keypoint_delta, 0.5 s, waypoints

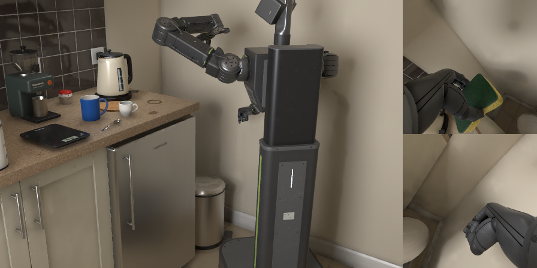R 216 768 2339, -21 94 26, -60 -34 73, 0, tips 18 37 68, 14 40 105, 5 36 63, -8 34 56, -19 32 50. L 14 377 2251, -6 97 22, 50 22 -84, 47, tips 13 -7 105, 17 -68 106, 3 -67 105, -11 -64 102, -23 -64 91. Camera 1512, 0 34 94, 100 -1 0

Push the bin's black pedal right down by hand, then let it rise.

R501500500t500500500i499500500m500500500r500500501l500500500 L635463522468496521468495482t499494500i500503500m500501500r500501500l500500500
